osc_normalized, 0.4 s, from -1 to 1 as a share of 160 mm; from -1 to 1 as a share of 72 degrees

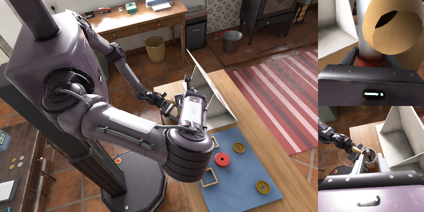R 463 -5 1016, 15 71 -68, 98 -21 0, 34. L 457 33 811, 60 -76 -24, -79 -62 0, 70. Base. Camera 237 -579 1703, 10 63 -77, 94 -30 -13

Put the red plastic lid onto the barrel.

[0.212, -0.539, -0.118, -0.220, 0.056, -0.022, -0.63, 0.000, -0.002, 0.000, 0.000, 0.000, 0.000, -0.09, 0.000, 0.000, 0.000]
